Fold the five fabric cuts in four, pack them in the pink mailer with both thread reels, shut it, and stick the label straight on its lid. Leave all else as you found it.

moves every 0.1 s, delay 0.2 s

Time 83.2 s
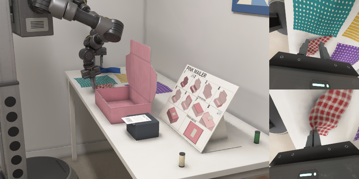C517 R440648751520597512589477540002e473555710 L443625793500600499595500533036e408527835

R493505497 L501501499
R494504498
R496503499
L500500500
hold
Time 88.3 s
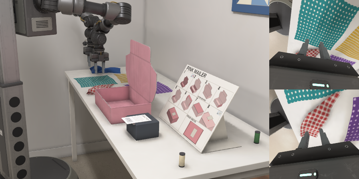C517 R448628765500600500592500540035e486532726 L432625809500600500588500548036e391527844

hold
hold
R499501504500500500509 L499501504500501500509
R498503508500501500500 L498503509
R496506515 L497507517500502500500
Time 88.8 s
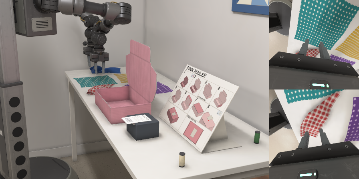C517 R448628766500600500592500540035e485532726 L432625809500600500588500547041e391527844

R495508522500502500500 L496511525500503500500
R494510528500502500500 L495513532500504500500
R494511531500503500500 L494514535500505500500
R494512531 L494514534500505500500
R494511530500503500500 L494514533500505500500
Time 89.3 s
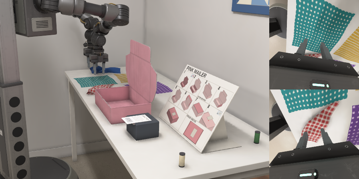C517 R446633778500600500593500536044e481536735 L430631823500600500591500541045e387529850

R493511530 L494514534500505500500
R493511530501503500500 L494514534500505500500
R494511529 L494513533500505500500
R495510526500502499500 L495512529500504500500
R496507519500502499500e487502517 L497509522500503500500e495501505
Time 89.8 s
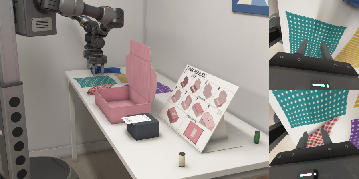C517 R443639793500600500595500532044e473540747 L427638840500600499594501533045e381532856

R497504512 L498505513500502499500
R499502505 L499501506
hold
R500500500 L500500500
hold
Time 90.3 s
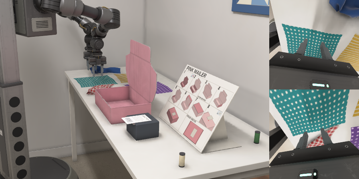C517 R442640797500600500595500531044e469541752 L426640845500600499595500531045e379533858

hold
R500504500 L499505500
R501510501500499500500 L499510499500499500500
R501517501500497501500 L498516499501498501500
R502521502500497501500 L498520499501497501500
R502523502500497500500 L498523499500497500500
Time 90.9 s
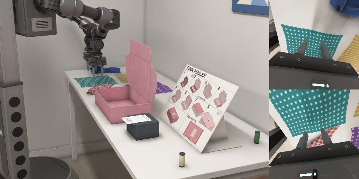C517 R442644798500600500595500533044e468544752 L426644845500600500595500532045e379536857

R503522502501497500500 L498524499500497500500
R502518502501497500500 L497519499500497500500
R501514501 L498513499
L499507499
R500503500
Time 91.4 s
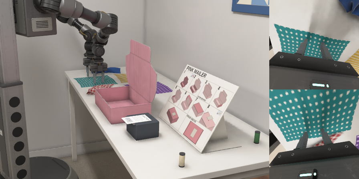C517 R443653799499600500593501537044e465550753 L425653844499600500593501537045e379544853

hold
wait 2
L500500500500499500500
R500501500 L500501500
R500502500 L500503500
R499503500 L500503500
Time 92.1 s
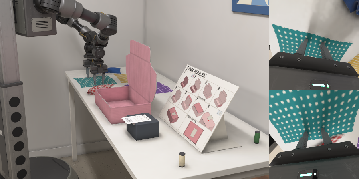C517 R443655799500600500593500537044e464550753 L425655844499600500593500538045e379545853

R499503500 L499504500
R500503500
R500503500 L499503500
hold
hold
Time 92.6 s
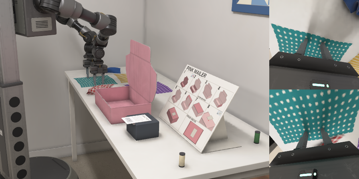C517 R443655799500600500593500537044e464551753 L425655844500600500593500538045e379545853

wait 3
R500503500500500500495 L500503500500500500495
hold
R500502500500500500495
R500502500500500501495
L499503500500500500495
R501503500500500500495
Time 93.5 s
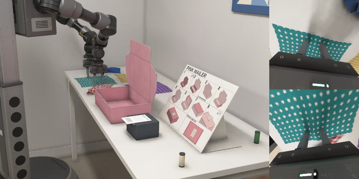C517 R443655799500600500593500537034e464551753 L425655844500600500593500538040e379545853

L499503500500500500495
R500503500500500500495
L500503500500500500495
R500502500500500500495
L500504500500501500495
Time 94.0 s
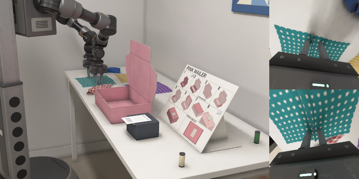C517 R443655799500600500593500537024e464551753 L425655844500600500593500538025e379545853

R500503500500500500495
L500503500500500500495
R501503500500500501495
L500503500500500500495
R501502500500500500497
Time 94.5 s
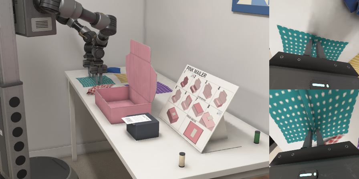C517 R443655799500600501593500537010e464551753 L425655844500600500593500537015e379545853

L500503500500500500497
R500503499500500500497
L500503500500500500497
hold
hold
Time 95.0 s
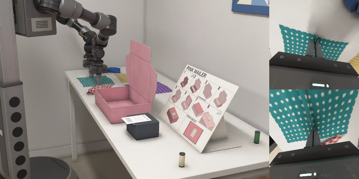C517 R443655799500600501593500537002e464551753 L425655844500600500593500537002e379545853

hold
R501503500499500500504
L500504501500500500504
L500503501
hold
hold
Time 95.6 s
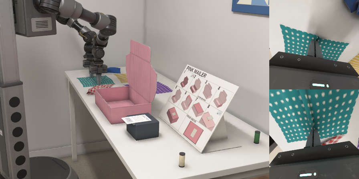C517 R443655799500600500593500537002e464551753 L425655844500600500593500537002e379545853

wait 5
R501501499
R501500499 L500501500
R501497500 L500498500
R500494500 L500495501500500501500
R500490500 L500491501
R500487499 L500487500
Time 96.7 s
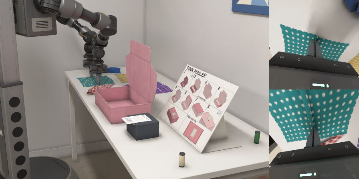C517 R443654799500600500593500537002e464550753 L425654844500600500593500537002e379544854

R500485500 L500485500500501500500
R499483500 L501483500
R500481500500501500500 L502482501
R500480500500502500500 L502480501500501500500
R500480500 L502480500500502500500
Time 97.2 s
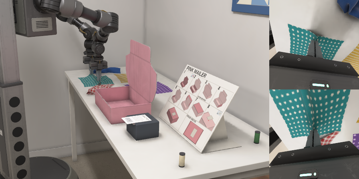C517 R443645799500600500593500536002e467546752 L425646845500600500593500536002e379539856

R500480500500502500500 L503479501500502500500
R500481499500502500500 L503480501500502500500
R500481500500503500500 L504481502500503500500
R499481499499503500500e504486500 L505482501500504500500
R499482499499505500500e503486501 L507482502499505501500
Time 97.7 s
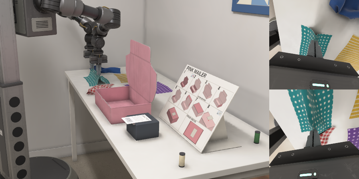C517 R443635799500600500595500532002e470540751 L427636845500600500595500532002e379532859

R499482499500507500500 L510481502500507501500
R498482498500509500500 L513482502500509500500
R498483497500511500500e504486500 L516483501500511500500
R497485497500512500500e503482502 L517485501500512500500
R497489498500511501500e501487503 L518489501500511500500
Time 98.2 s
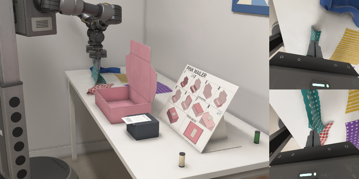C517 R442627798500600500598500520002e472534751 L432628846499600500598501520002e382525856

R497492499500511501500 L517492500500511500500
R498496498499511500500 L517496500500511500500
R499498498500511500500 L517498500500511499500
R499499498500510500500 L517499498500510499500
R500500498500510500500e501496500 L516499498501510499500
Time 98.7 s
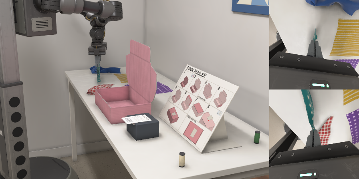C517 R441624797500600500600500501002e472530751 L441624846499600500600501501002e388523849

R500500498500510500500 L517499497501510500500
R500499498500510500500e500493502 L517500496500510500500
R500499497500510500500 L517500495500510500500e512511477
R501500498500509500500 L516500496500509500500
R501500498500509500500 L514501496500508500500
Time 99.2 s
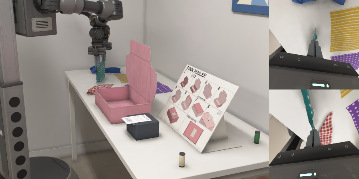C517 R441623796500600500599500484002e473528751 L449624844500600500599500484002e394525839

R501500499500508500500 L514500496501508500500
R500500499500507500500 L512500495501507500500
R501500499500505500500 L510500496500506500500
R501500498500504500500 L508500497500504500500
R501500499500504500500 L507500498500503499500
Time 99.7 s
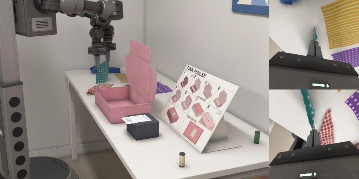C517 R442624795500600500596500471002e473529750 L456624842499600500596501471002e399530827

L505500498500503499500
L502500499500502500500
R500499500500501500500
hold
hold
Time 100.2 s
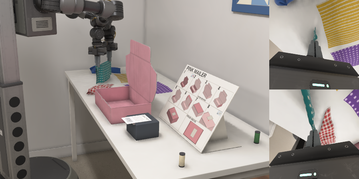C517 R442624795500600500595500468002e474530750 L458624841500600500595500467002e400532824

hold
hold
hold
hold
R499502500
R498503500500499500500 L499501501
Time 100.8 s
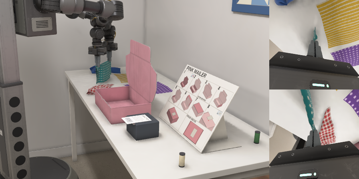C517 R442623795500600500595500467002e474530750 L458624841500600500595500468002e400532824

R497505501 L498504501
R496507501 L496507501499500499500
R494509502499500499500 L494509502
R492511503499500498500 L493510503499500498500
R490513503499501498500 L492513503499500497500
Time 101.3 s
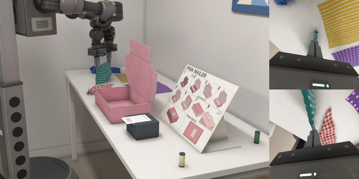C517 R440627796501600500595499468002e472532751 L456627842500600499595499468002e399532826

R489515503499501497500 L490514503499500497500
R489515504499500497500 L489515504499500497500e487508524
R488515504499500496500 L488515504499500497500
R487515504499500496500 L487515505499500496500
R487515504499500496500 L487514504499500496500
